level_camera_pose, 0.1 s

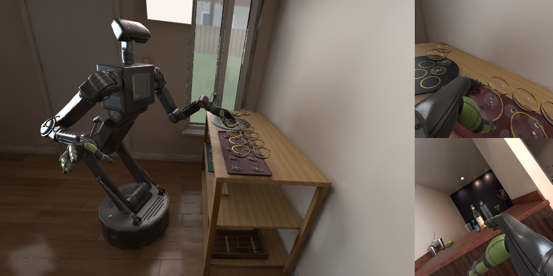R -329 355 528, 81 12 -58, -49 -40 -77, 96, tips 15 -12 123, 21 106 124, 4 106 125, -13 107 122, -28 104 102. L 189 429 1202, 55 64 -54, -70 0 -71, 82, tips 14 -2 124, 21 -103 125, 4 -95 125, -12 -93 122, -28 -94 107. Base. Camera 1386, 4 42 91, 100 -9 0
R418589382581512442451460423096t500500500i500500500m500500500r500500500l500500500 L547607550555564446430500429082t500500500i500500500m500500500r500500500l500500500 B500500500

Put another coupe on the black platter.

L544603561554564445429500429067t501475499i499514503m501510500
